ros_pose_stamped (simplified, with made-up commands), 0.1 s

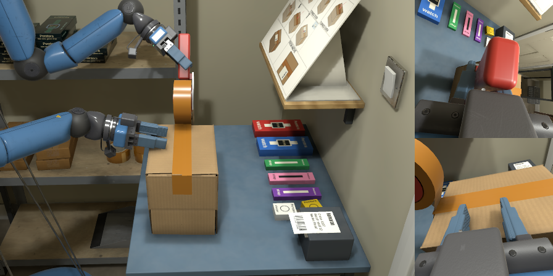R 504 30 214, 98 -1 -22, -1 -100 0, 50. L 572 219 341, 70 -40 -59, -2 -84 54, 27. Base. Camera 569 -975 834, 5 85 -53, 100 -5 1
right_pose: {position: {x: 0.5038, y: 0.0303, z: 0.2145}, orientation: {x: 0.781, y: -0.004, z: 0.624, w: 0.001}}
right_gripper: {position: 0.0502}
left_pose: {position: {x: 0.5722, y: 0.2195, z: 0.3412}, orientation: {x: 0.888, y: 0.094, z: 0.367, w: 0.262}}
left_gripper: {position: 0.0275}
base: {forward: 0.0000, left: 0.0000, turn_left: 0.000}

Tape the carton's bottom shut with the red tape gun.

right_pose: {position: {x: 0.5040, y: 0.0278, z: 0.2059}, orientation: {x: 0.789, y: -0.005, z: 0.615, w: 0.001}}
left_pose: {position: {x: 0.5728, y: 0.2147, z: 0.3417}, orientation: {x: 0.886, y: 0.100, z: 0.363, w: 0.272}}
left_gripper: {position: 0.0000}
base: {forward: 0.0001, left: -0.0001, turn_left: 0.000}
